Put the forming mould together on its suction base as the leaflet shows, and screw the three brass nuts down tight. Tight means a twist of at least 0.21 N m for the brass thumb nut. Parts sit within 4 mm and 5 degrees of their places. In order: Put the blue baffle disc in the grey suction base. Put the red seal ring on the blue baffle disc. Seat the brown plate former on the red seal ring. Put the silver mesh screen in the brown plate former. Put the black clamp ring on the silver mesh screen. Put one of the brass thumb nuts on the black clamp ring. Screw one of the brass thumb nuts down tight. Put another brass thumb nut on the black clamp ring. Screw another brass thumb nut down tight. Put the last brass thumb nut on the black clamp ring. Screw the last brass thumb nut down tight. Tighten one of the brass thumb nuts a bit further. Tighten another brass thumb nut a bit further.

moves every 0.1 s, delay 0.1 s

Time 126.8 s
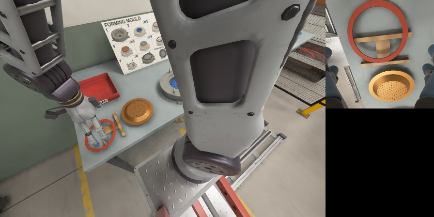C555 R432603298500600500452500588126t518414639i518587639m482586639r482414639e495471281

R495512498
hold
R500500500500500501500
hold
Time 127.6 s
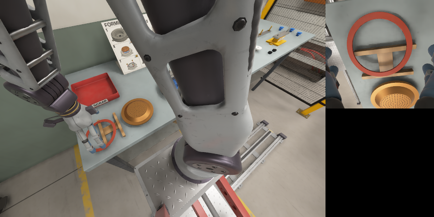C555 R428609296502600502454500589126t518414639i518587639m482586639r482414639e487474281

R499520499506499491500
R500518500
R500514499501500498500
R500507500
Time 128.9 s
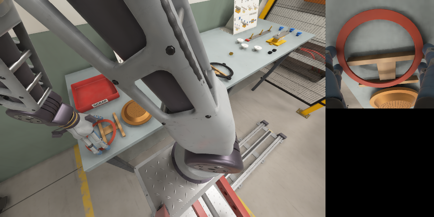C555 R428619296515598509453499588126t518420643i518579644m482579644r482421644e474481281

Rt500502500i500490504m500492503r500509504
Rt500506502i500484506m500486505r500515505
Rt500508503i500482506m500483506r500518506
Rm500484505
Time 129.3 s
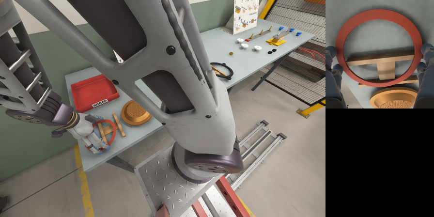C555 R428619296514598510453498588126t518421643i518577645m482577645r482422645e475481281

R500496500
R501490500
R501479500
R503469502500501501500
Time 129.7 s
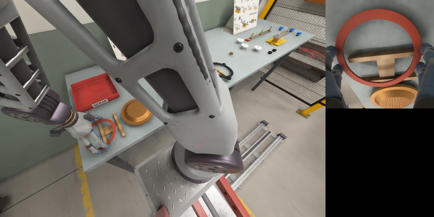C555 R429616296515598509452499588126t519421643i518576645m482576646r482422645e476480281

R510461509500503502500
R519460516499504502500
R529468524499504501500
R537480530500504501500
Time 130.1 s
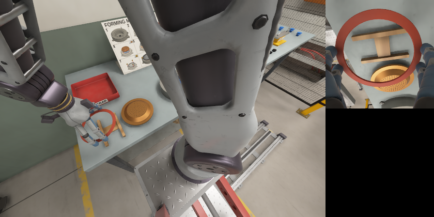C555 R434600301512599508456498590126t519421643i518576645m482576646r482422644e491473280

R540490534500505502500
R541496535500505502500
R542499535500504501500
R542499535500504501500
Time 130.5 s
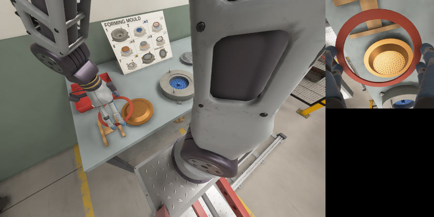C555 R452596316509599506463498593126t519421643i518576645m482576646r482422644e506468282

R542499536500505502500
R542499536500505502500
R542499535500504501500
R542499535500504501500
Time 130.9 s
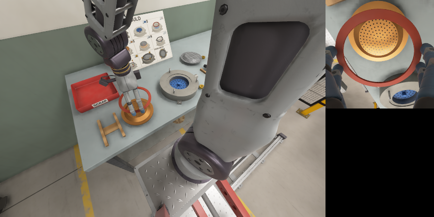C555 R470595331506600504469498595126t519421643i518576645m482576646r482422644e516466283

R542499536500505501500
R542499536500505501500
R541499535499504501500
R542498535499504501500
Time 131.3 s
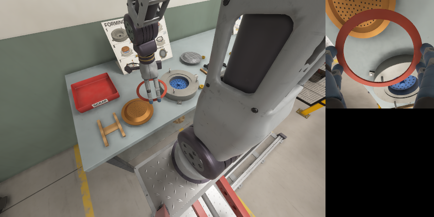C555 R488595346504600503476498597126t519421643i518576645m482576646r482422644e521466286

R542499536500505501500
R542499536500505501500
R541500537500504501500
R541501536500504501500
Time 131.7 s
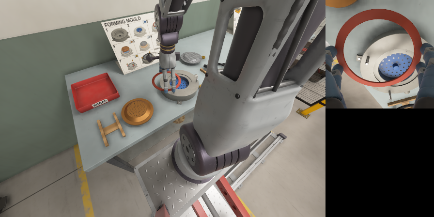C555 R506594362501600501483499599126t519421643i518576645m482576646r482422644e523467292

R538505532499504500500
R532509527499504500500
R522516521t500508503i500485505m500486504r500518506
R515521513
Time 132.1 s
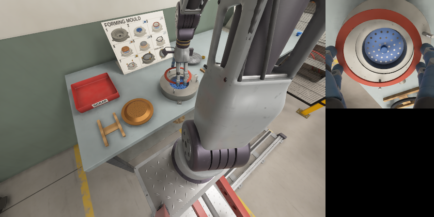C555 R521597374499600499489501599126t519421643i518576645m482576646r482422644e527470304

R507523506
R502520502
R499512501
R500504500
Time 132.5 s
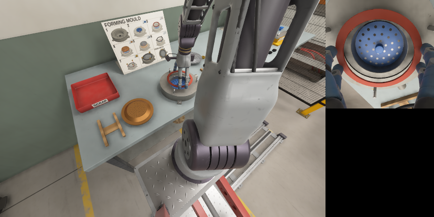C555 R524606377500600499489501599126t519421643i518576645m482576645r482422645e528473313

hold
hold
R499502500
R499504500
R500505500
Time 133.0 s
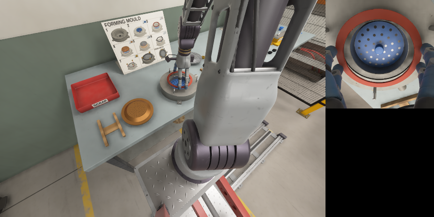C555 R524607377500600500489500599126t519421643i518576645m482576645r482422645e527473314

R500505500
R500506500
R500505500
hold
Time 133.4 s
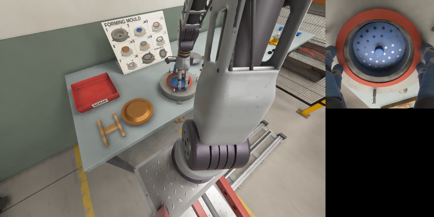C555 R524609377500600500489500599126t519421643i518576645m482576645r482422645e527474316

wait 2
Rt500504502i500493503m500493503r500509504
Rt500501500i500500501m500500501r500500501
Rt500499500i500501500m500501500r500499500
Rt500499499i500500499m500500499r500499499
